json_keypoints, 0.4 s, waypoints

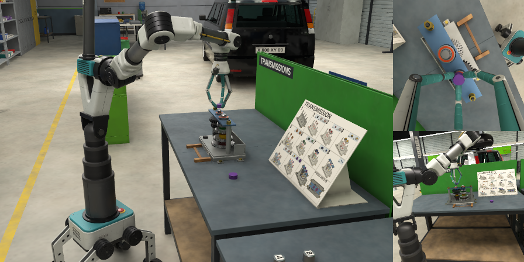R 377 -503 205, -1 0 -100, 0 100 0, 21, tips 0 -17 198, 15 9 198, -14 8 199. Base. Camera -875 -1723 665, 64 70 -32, 74 -67 0
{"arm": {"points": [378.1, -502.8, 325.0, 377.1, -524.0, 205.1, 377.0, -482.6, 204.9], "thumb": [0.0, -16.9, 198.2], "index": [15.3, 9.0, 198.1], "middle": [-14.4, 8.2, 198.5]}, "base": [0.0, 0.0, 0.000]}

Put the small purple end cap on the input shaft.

{"arm": {"points": [383.0, -496.1, 321.4, 382.8, -509.2, 201.4, 382.8, -482.5, 201.4], "thumb": [0.0, -6.2, 194.8], "index": [0.7, 0.8, 193.1], "middle": [1.1, -1.2, 192.5]}, "base": [0.1, 0.0, 0.000]}
